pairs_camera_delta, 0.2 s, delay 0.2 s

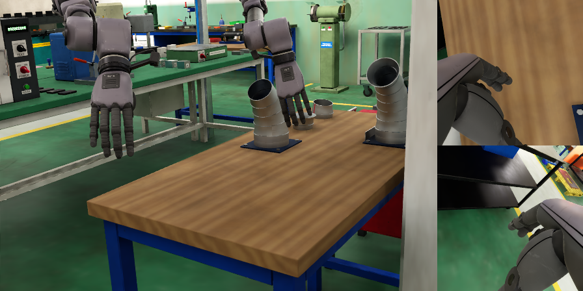R -179 -7 1031, 5 96 27, 9 27 -96, 96, tips 15 -12 123, 26 105 124, 5 106 125, -16 106 122, -40 102 103. L 209 -108 1530, 32 65 69, 3 -74 67, 96, tips 15 12 123, 26 -106 124, 5 -106 125, -16 -107 122, -39 -101 104. Base. Camera 485, -5 -96 -28

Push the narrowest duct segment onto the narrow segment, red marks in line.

R: position x=+2 y=+0 z=+2 rotation rx=+0.1 ry=+0.0 rz=-0.1 | L: position x=+2 y=-1 z=+2 rotation rx=+0.1 ry=+0.0 rz=+0.0 thumb thumb_x=+0 thumb_y=+0 thumb_z=+0 index index_x=+0 index_y=+0 index_z=+0 middle middle_x=+0 middle_y=-1 middle_z=+0 ring ring_x=+0 ring_y=+0 ring_z=+0 little little_x=+0 little_y=-2 little_z=-1 | base forward=-57 left=+47 turn_left=+9.0
